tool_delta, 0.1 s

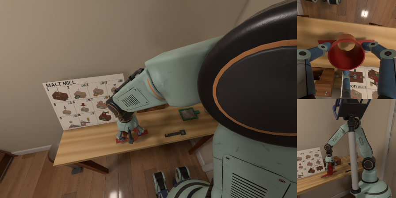R -93 550 233, 1 100 1, -97 0 22, 76, tips 0 -46 146, 40 22 146, -40 22 146. Base. Camera 1457, 0 77 63, 100 0 0

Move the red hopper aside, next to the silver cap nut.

R520521516499501498485t500521495i472485491m528485491
